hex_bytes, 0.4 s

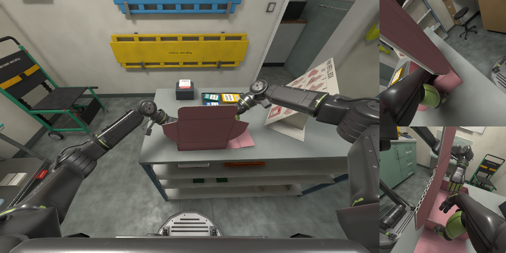R 162 454 363, -9 93 -37, -100 -8 4, 41, tips 16 19 124, 24 75 125, 6 75 125, -10 40 66, -22 40 59. L -54 518 368, 7 100 -1, -100 7 3, 3, tips 16 -36 124, 20 -55 125, 4 -55 124, -12 -56 121, -27 -56 109. Base. Head 0 49. Camera 1385, 0 75 66, 100 0 0

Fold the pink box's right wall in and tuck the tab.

70364F6266CB57B79E3FF7F77B88028008548007FF84C80380080080080C7F38097FD7FC808800800800FEB80080080080A7F28038008008007FA8207F6800800800800800800800800
